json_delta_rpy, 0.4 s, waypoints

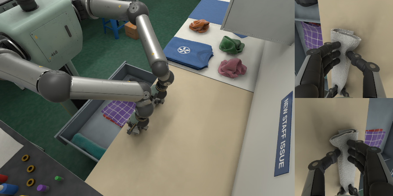R 570 -73 822, -27 2 -96, -96 0 27, 16, tips 0 -17 145, 23 16 147, 0 17 147, -23 15 146. L 575 111 823, -28 -2 -96, 96 -1 -28, 14, tips 0 16 145, 23 -16 147, 0 -16 146, -23 -15 146. Base. Camera 832 -359 1592, -32 49 -81, 87 49 -4

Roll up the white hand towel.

{"right": {"position": {"x": 4.9, "y": 0.5, "z": 0.0}, "rotation": {"roll": 0.0, "pitch": -7.2, "yaw": -0.1}, "grip": 0.18, "thumb": {"thumb_x": 0.0, "thumb_y": -4.0, "thumb_z": 0.0}, "index": {"index_x": 0.0, "index_y": 8.4, "index_z": 0.2}, "middle": {"middle_x": 0.0, "middle_y": 3.3, "middle_z": -0.9}, "ring": {"ring_x": 0.0, "ring_y": 8.5, "ring_z": 0.3}}, "left": {"position": {"x": 5.2, "y": 0.1, "z": -0.5}, "rotation": {"roll": 0.0, "pitch": -6.9, "yaw": 0.0}, "grip": 0.19, "thumb": {"thumb_x": 0.0, "thumb_y": 4.0, "thumb_z": 0.0}, "index": {"index_x": 0.0, "index_y": -4.8, "index_z": 0.8}, "middle": {"middle_x": 0.0, "middle_y": -6.8, "middle_z": -0.5}, "ring": {"ring_x": 0.0, "ring_y": -9.6, "ring_z": -0.3}}}
